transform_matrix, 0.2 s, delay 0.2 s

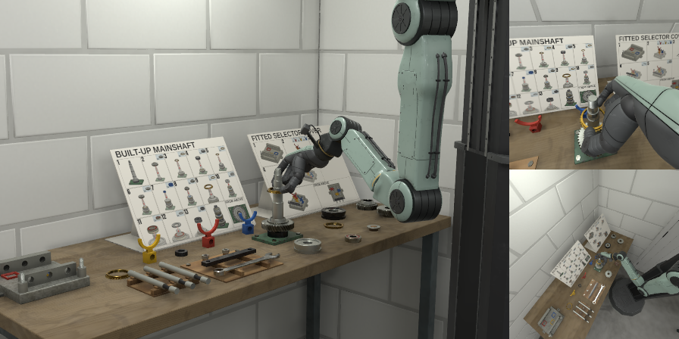R 329 -408 964, 57 9 -82, 16 -99 0, 33, tips 21 21 133, 22 92 134, 8 54 76, -14 52 68. Base. Camera 667 1478 1362, -14 -97 -17, -99 14 0
matrix: 0.809 0.162 0.565 0.329 0.132 -0.987 0.094 -0.408 0.573 -0.001 -0.820 0.964; gripper: 0.033; thumb: 0.021 0.021 0.133; index: 0.022 0.092 0.134; middle: 0.008 0.054 0.076; ring: -0.014 0.052 0.068
base: 0.000 0.000 0.000

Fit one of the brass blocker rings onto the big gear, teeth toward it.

matrix: 0.810 0.158 0.565 0.329 0.131 -0.987 0.089 -0.408 0.572 0.002 -0.820 0.898; gripper: 0.018; thumb: 0.021 0.033 0.130; index: 0.023 0.080 0.130; middle: 0.008 0.053 0.077
